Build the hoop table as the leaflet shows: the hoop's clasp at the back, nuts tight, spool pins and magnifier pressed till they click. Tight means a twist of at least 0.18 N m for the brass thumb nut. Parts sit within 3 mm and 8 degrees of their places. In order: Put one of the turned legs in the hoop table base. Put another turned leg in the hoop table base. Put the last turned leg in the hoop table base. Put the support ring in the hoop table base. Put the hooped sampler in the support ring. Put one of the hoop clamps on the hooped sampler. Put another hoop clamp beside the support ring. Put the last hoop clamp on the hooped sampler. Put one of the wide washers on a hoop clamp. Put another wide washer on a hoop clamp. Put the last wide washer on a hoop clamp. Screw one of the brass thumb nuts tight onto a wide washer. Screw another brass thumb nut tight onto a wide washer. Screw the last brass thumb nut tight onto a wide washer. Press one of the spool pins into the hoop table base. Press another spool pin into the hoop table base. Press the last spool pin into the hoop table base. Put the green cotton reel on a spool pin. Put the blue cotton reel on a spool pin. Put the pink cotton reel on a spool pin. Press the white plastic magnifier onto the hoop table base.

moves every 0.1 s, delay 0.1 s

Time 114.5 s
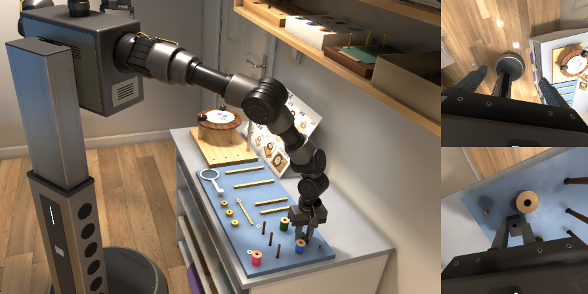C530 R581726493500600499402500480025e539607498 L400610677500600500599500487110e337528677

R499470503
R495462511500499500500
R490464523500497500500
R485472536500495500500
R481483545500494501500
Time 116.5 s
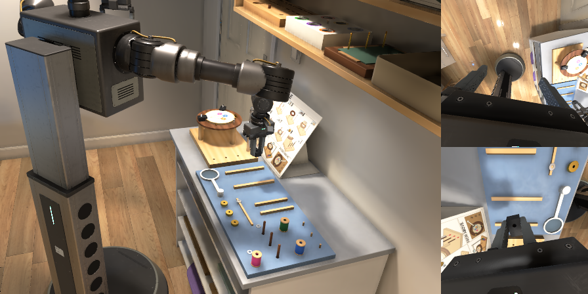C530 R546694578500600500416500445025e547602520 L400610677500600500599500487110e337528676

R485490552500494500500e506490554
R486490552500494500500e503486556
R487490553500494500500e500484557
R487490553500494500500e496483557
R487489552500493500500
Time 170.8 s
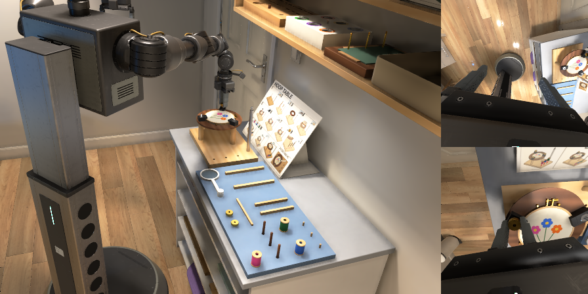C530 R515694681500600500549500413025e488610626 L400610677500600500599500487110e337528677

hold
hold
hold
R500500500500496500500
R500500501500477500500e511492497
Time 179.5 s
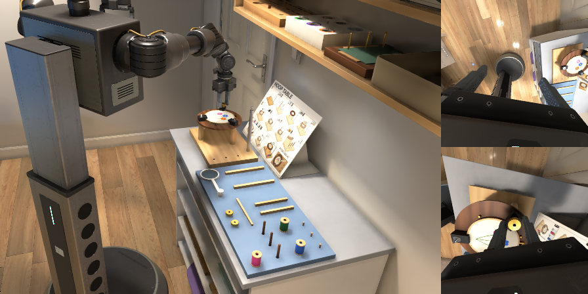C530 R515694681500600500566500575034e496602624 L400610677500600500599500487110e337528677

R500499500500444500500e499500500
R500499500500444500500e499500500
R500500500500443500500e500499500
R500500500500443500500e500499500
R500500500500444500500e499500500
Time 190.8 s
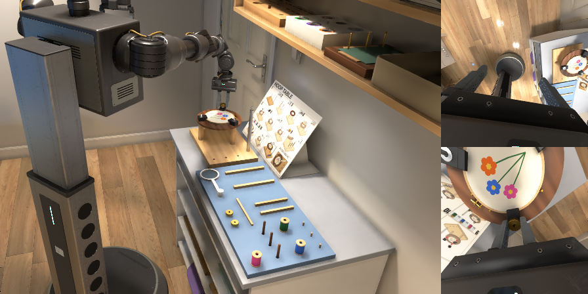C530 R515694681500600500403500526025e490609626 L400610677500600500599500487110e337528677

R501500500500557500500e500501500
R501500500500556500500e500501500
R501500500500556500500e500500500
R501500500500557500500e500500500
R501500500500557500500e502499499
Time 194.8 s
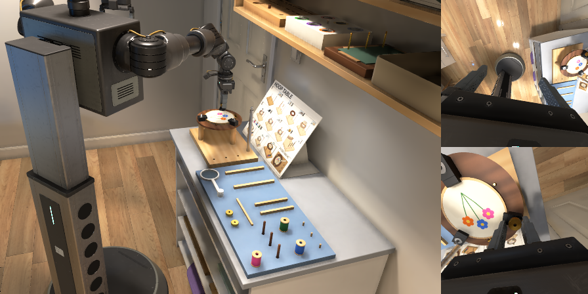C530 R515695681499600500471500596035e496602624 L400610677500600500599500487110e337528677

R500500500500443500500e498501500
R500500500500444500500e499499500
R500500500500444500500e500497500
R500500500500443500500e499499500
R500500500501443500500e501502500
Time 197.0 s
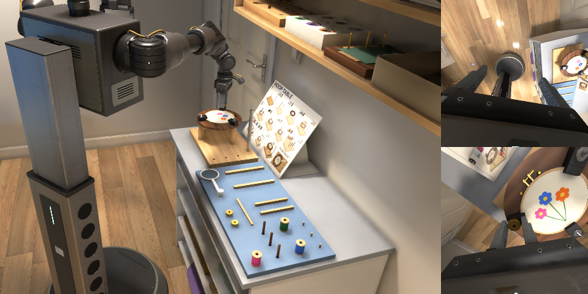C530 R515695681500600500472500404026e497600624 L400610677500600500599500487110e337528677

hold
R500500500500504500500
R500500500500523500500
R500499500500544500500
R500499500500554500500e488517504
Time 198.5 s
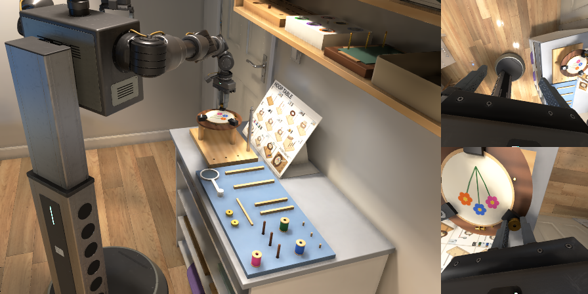C530 R515695681500600500444500583025e490609626 L399610677500600500599500487110e337528677

R501499500500556500500e500500500
R501499500500557500500e500500500
R501499500500557500500e500500500
R501499500500556500500e502498499
R501499499500556500500e501499499
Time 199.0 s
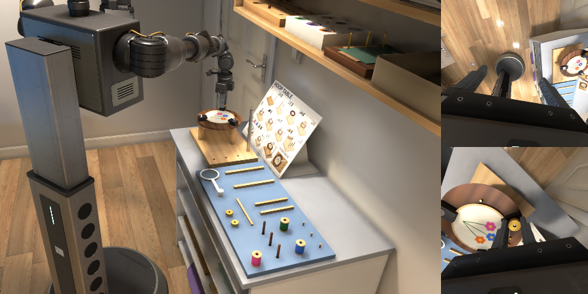C530 R515695682500600500542500591025e489609626 L399610677500600500599500487110e337528677

R501499499500557500500e500500500
R501499499500558500500e499501500
R501499499500557500500e501499500
R500500500500557500500e501499500
R500500500500558500500e500500500
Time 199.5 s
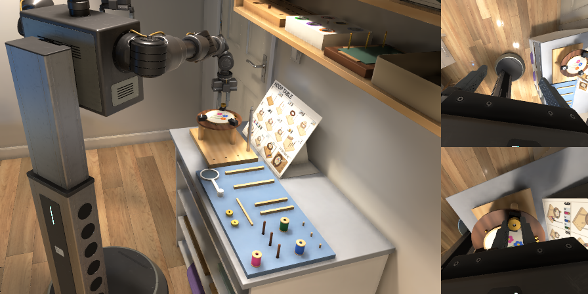C530 R515695681500600500599500513025e490609626 L400610677500600500599500487110e337528677

R501500500500558500500e498501501
R501500500500558500500e498501500
R501500500500553500500e497502501
R500500499500535500500
R500500499500515500500
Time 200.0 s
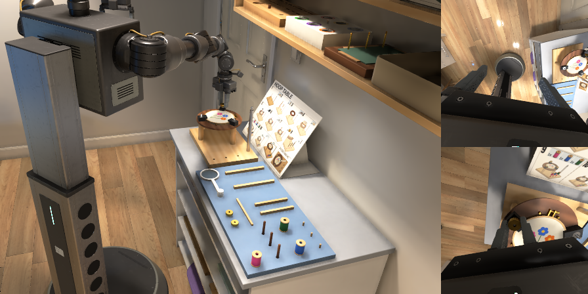C530 R515695681500600500567500425025e489609626 L399610677500600500599500487110e337528677

hold
hold
R500500499500500500511
hold
hold
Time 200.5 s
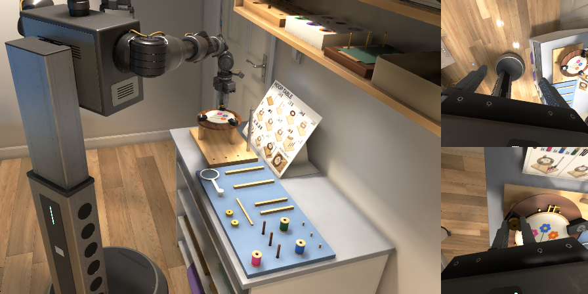C530 R515695681500600500562500422031e488610626 L400610677500600500599500487110e337528677

hold
hold
hold
R500485497500498500503e520482494
R500473493500494500500e539468486
R502475484500485500500e552468476
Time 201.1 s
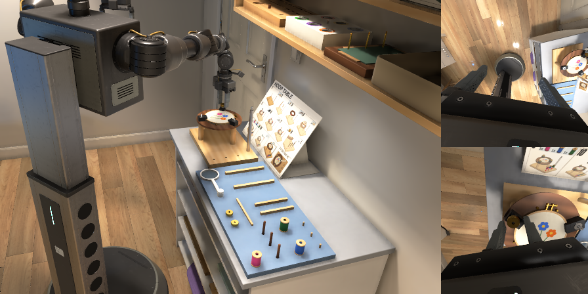C530 R515691681500600500564500423038e491608625 L399610678500600500599500487110e337528677

R501491473500477500500e554480470
R501500467500472500500
R501504465500469501500
R500505463500467501500
R500506463500467501500
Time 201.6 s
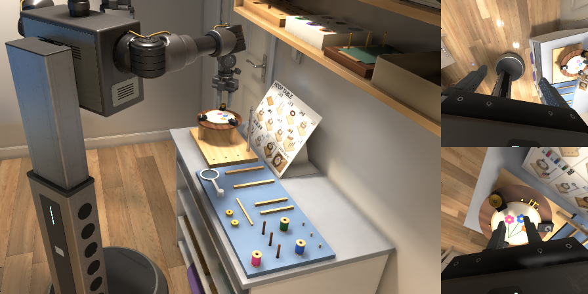C530 R516688666501600500591500459038e517597611 L400610677500600500599500487110e337528677

R500507462500467500500
R501507462499467500500e521492474
R501507462499467500500e520494473 Le500501500
R501506462499467501500e520498473
R500506462500467501500
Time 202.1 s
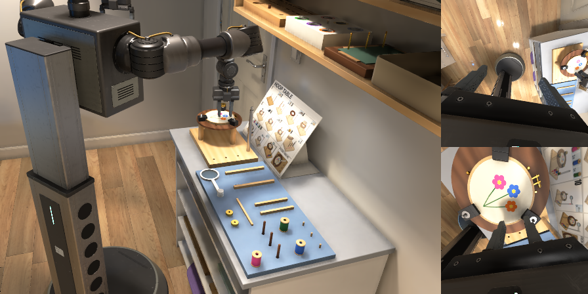C530 R517692646501600501598499519038e531594596 L400610677500600500599500487110e337529676

R501507463500467500500
R501507463500467500500
R500506462499467500500
R500506462499467500500
R501506463500467500500e511496474
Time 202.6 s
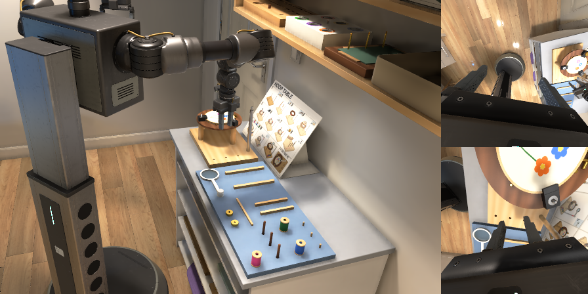C530 R517695626500600500569499572038e540594581 L400610677500600500599500487110e337528677

R501507463500468501500
R500507463500468501500
R500507462500467500500
R501506462500467500500e509507468 Le501500500
R501506462499467500500e508514463
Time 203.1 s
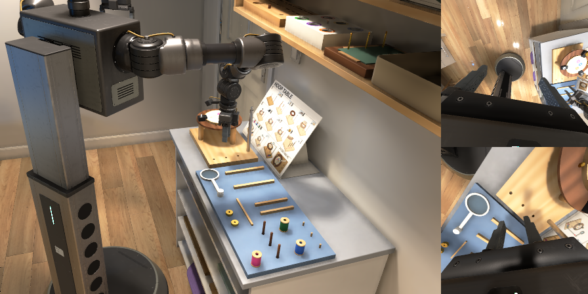C530 R518699607500600501517499599038e545593567 L400610677500600500599500487110e337528677

R501507463500467500500e506512464
R501507463500466500500
R500507462500466500500e503508464
R500506463500467500500e502512459
R501507462500467500500e500508460
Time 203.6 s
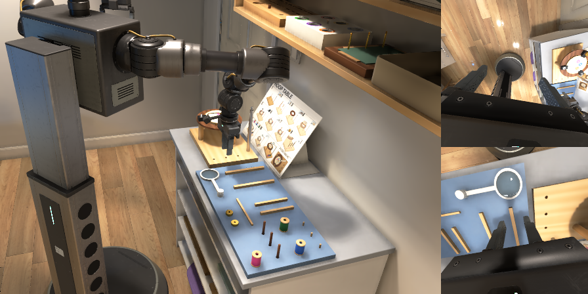C530 R519702587499600500457500590038e549598548 L400610677500600500599500487110e337528677

R501506463500467500500e498504464
R501506463500467500500e496505462
R500507463500467500500e494509457
R500506463500467500500
R501507462500467500500
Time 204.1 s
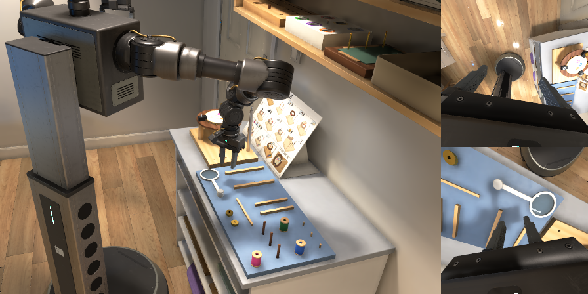C530 R520706567500600500413500550038e548602526 L400610677500600500599500487110e337528677

R501507462500466500500
R500507462500466500500
R500506462500466500500
R501506463500467500500
R501506463500467500500
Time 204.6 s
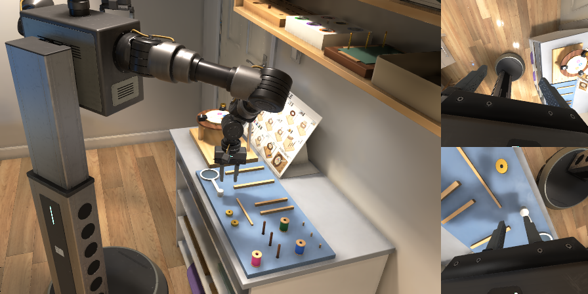C530 R521709547500600500400500491038e543602505 L400610677500600500599500487110e337528677

R501506463500467500500
R500506463500467500500
R500506465500469500500
R501505470500473500500
R501504477500479500500
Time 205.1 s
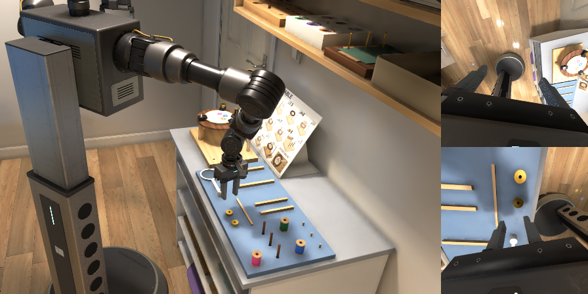C530 R522713529500600499421500439038e535598488 L400610677500600500599500487110e337528677

R500503483500485500500
R500502490500491500500
R500500496500496500500
hold
hold
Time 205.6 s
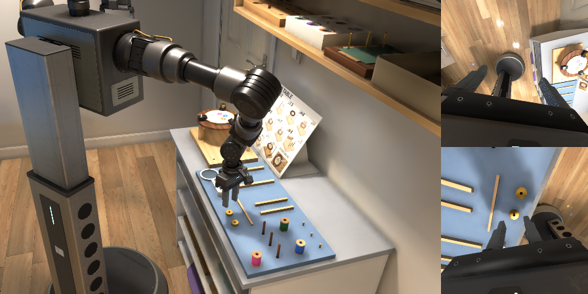C530 R522714522500600499435500424038e531596483 L400610677500600500599500487110e337528677

hold
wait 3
R500510500501500500500
R501520500
R501524500
R500523500
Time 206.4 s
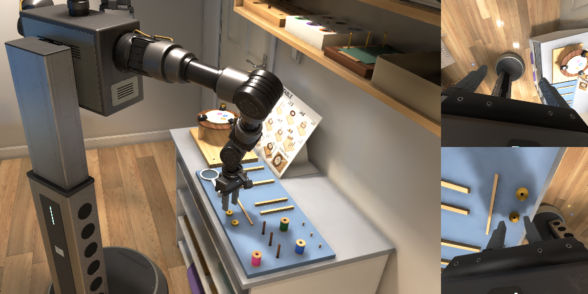C530 R522719522500600500435500424038e533597486 L399610677500600500599500487110e337528677

R500519500
R500513500
R499507500
R499502500
hold
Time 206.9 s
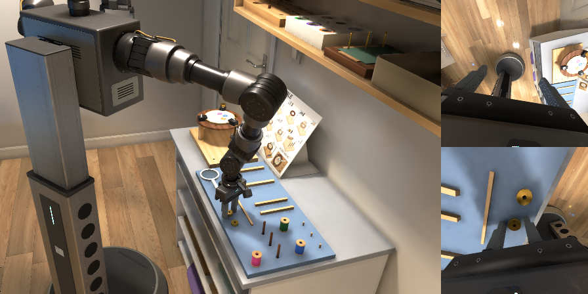C530 R522727522500600500435500424038e537602493 L400610677500600500599500487110e337528677

hold
R500500500500500500462
hold
hold
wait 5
R500484502
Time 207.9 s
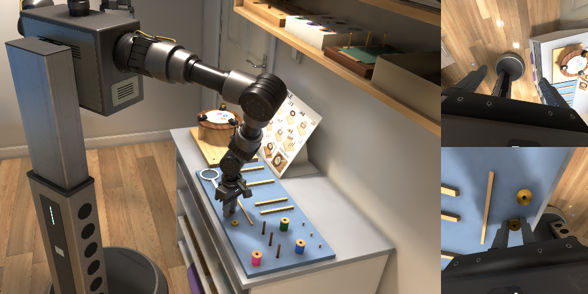C530 R522726522500600500435500424025e537602493 L400610677500600500599500487110e337528677

R500469507500499500500
R501465521500496500500
R502470536500494500500
R504477548499492500500
R504483554499491500500
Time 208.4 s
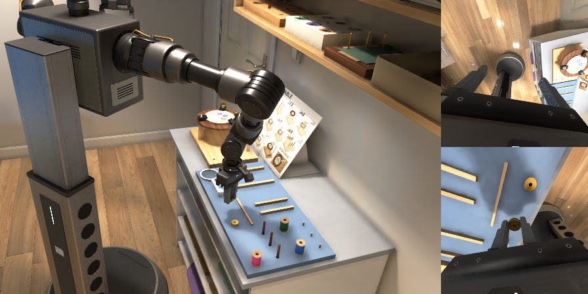C530 R522714530500600501438501421025e535598489 L399610677500600500599500487110e337528677

R504486556499491500500
R503486556500491500500
R503485555500491500500
R503485555500491500500
R503485556500491500500
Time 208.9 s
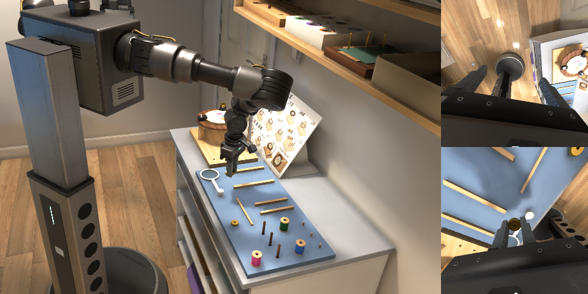C530 R523706559500600500452500412025e545603512 L400610677500600500599500487110e337528677

R503485556500492500500e510497555
R504485555500492500500e507493555
R504485554500491500500
R503485555500491499500
R503485556500491499500
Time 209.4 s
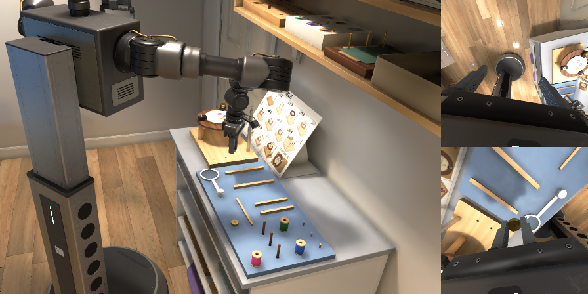C530 R525698588500600500466500406025e549602540 L400610677500600500599500487110e337528677

R503485555500491500500
R503485555500491500500e493488547
R503485555501491500500e490485550
R503485554500491500500e487480550
R504485554500491499500e484479549
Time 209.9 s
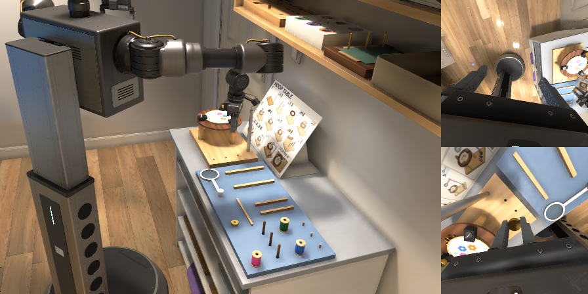C530 R526690617500600500482500402025e546597566 L400610677500600500599500487110e337528677

R504488552500491499500e481487546
R503493548501492500500e482494539
R502501540501494500500
R502510524501496499500
R501515511
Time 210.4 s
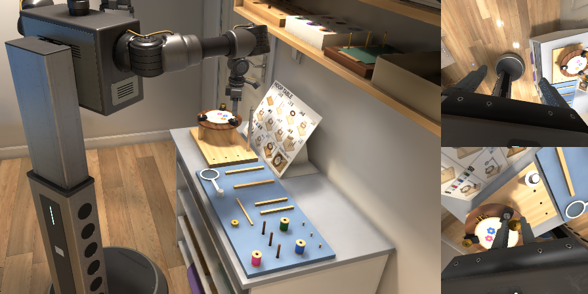C530 R527686643500600500497500400025e535591589 L399610678500600500599500487110e337528677

R501510503
R500504500500500500500
hold
hold
hold
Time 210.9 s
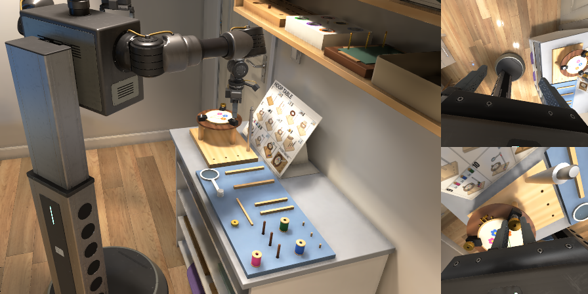C530 R527690646501600500499500400025e533594592 L400610677500600500599500487110e337528677

hold
hold
hold
R500503500
R501507500
R501508500
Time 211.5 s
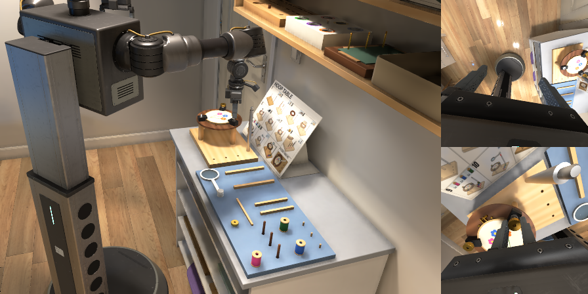C530 R527691646501600500499500400025e533594592 L400610677500600500599500487110e337528677

R500506500
R499505500
R500505499
R500503500
R500501500
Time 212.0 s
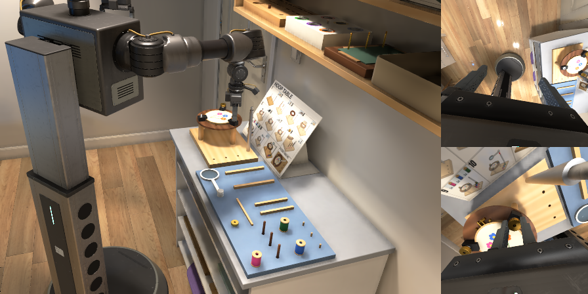C530 R527694646500600500499500400025e533597592 L400610677500600500599500487110e337528677

hold
hold
R500501500500523500500
R500501500500545500500
R500501500500555500500
R500501500500556500500
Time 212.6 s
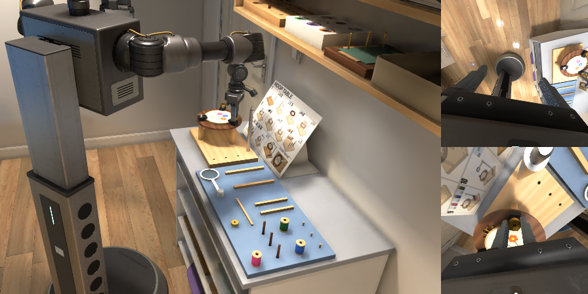C530 R527694646500600500459500409025e533598592 L400610677500600500599500487110e337528677

R500501500500557500500e500503500
R500501500500556500500
R501501500500556500500e500500500
R501501500500556500500e500500499
R501501500500556500500e500499500
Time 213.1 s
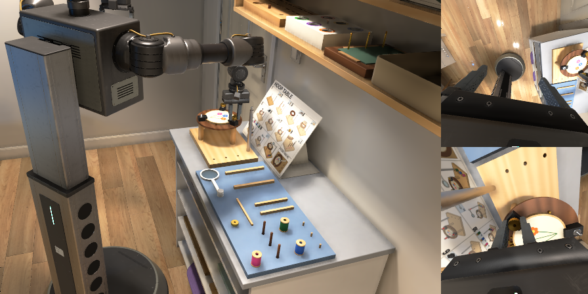C530 R527694646500600499401500487025e534601591 L399610677500600500599500487110e337528677

R501501500500556500500e500501500
R501501500500556500500e500499499
R501501500500556500500
R501501500500556500500e501501499
R501500500500556500500e501500499
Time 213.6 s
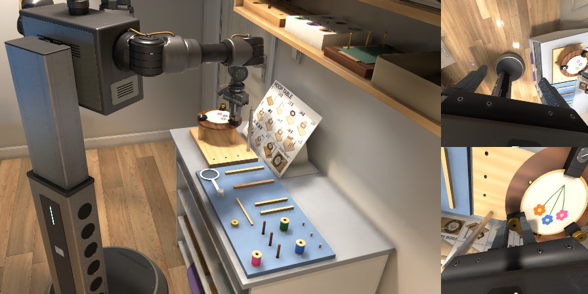C530 R527694646499600500436500577025e534601591 L399610677500600500599500487110e337528677

R501500500500556500500e500497499
R501500500500555500500
R501500500500556500500e500499501
R501500500500557499500
R501500499500556499500e501500499
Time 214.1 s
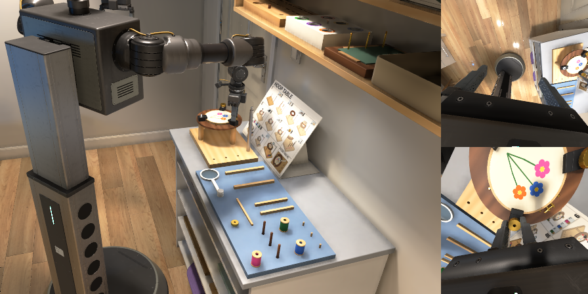C530 R527694646499600500532500595025e534601591 L399610677500600500599500487110e337528677

R501500499500556500500e501499499
R501500499500555500500e500496502
R501500499500556500500
R501500499500556500500e500499501
R501500499500556500500e500496502
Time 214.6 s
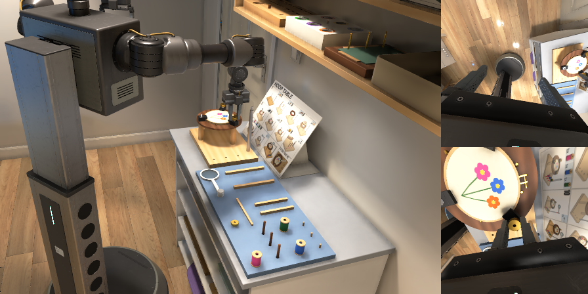C530 R527694646500600500597500523025e534601591 L399610677500600500599500487110e337528677

R500500499500556500500
R500500499500556500500e501505498
R500500500500556500500
R500500500500552500500
R500500499500533500500
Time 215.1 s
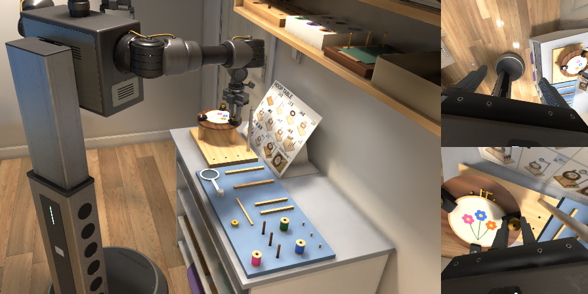C530 R527694646500600500571500429025e534603590 L400610677500600500599500487110e337529677

hold
R500500499500502500500
hold
hold
R500500500500500500510
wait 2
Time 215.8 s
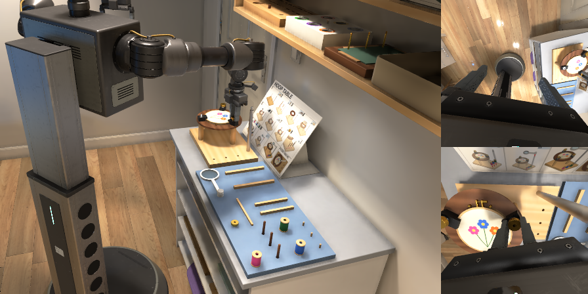C530 R527694646500600500555500417025e534605590 L400610677500600500599500487110e337529677

hold
R500500500500487500500
R500500500500464500500e499491503
R500499500500447500500
R500499500500441500500
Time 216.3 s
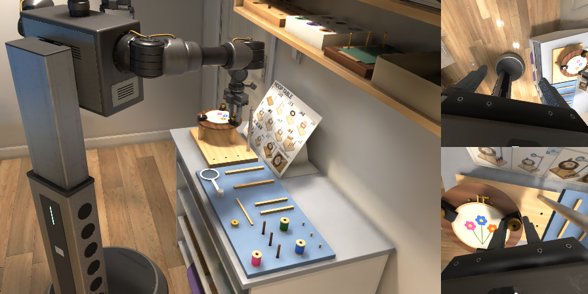C530 R527694646500600500573500432035e534603590 L400610677500600500599500487110e337528677

R499501500500440500500
R500499500500440500500e499487504
R500500500500440500500
R500499500500440500500
R500499500500440500500e498486506
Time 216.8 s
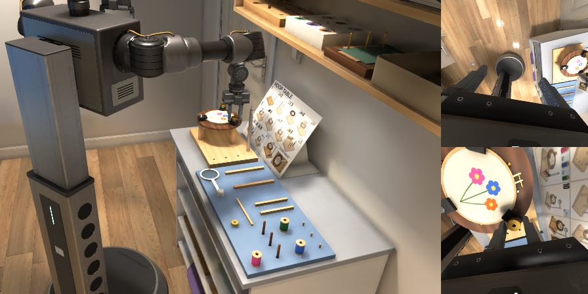C530 R527694646500600500595500533035e533597592 L400610677500600500599500487110e337528677

R500500499500440500500
R500499500500440500500
R500500500500440500500
R500500500500440500500
R500500500500440500500e501500500
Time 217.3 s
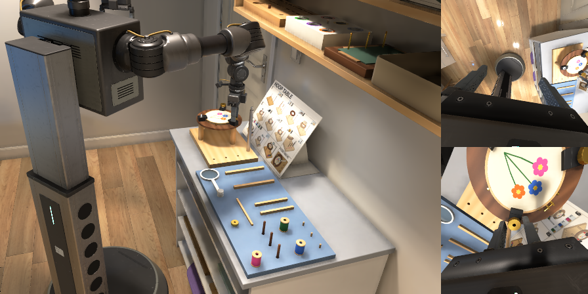C530 R527694646500600500515500599035e531591595 L400610677500600500599500487110e337528677

R499499500500440500500
R500500499500441500500e501501499
R500499500501440500500e501501498
R500500499500440500500
R500500500500439500500e499500501
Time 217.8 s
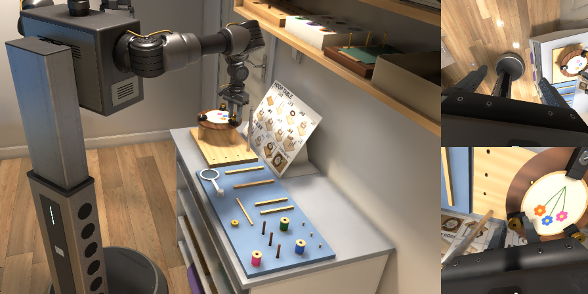C530 R527694646500600500420500559035e531590595 L400610677500600500599500487110e337528677

R500500500500440500500e501502499
R500500500500440500500e500500500
R500499500500440500500e500499500
R500500500500440500500e500501500
R500500499500440500500e501500499
